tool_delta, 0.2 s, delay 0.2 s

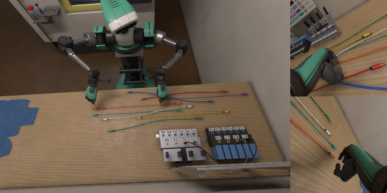R -432 928 446, -34 94 1, 0 1 -100, 5, tips 18 32 106, 18 61 108, 6 43 74, -10 41 66, -21 39 59. L 60 954 456, -13 99 -4, -23 1 97, 8, tips 18 -30 106, 18 -64 108, 6 -44 74, -10 -40 66, -21 -39 60. Base. Camera 1003, -4 89 45, 100 5 0

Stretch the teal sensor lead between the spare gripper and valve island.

R501500500500500500499t500500500i500500500m500500499r500500500l500501500 L499499501500500500500t500500501i500500500m500500500r499500500l500500500 B489468499
